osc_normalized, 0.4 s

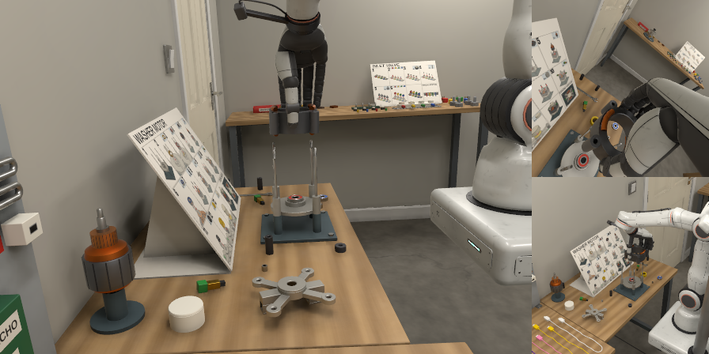R 480 -138 1052, 1 -1 -100, -1 -100 1, 95, tips 22 8 177, 30 124 178, 6 125 178, -18 124 173, -40 122 155. Base. Camera 528 767 1165, 2 -96 -27, -100 0 -6

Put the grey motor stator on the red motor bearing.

[0.019, 0.170, -0.072, -0.005, -0.004, 0.007, -0.19, 0.000, 0.000, 0.000, 0.000, 0.000, 0.000, 0.000, 0.000, 0.000, 0.000, 0.000, 0.000, 0.000, 0.000, 0.000, 0.000, 0.000, 0.000]
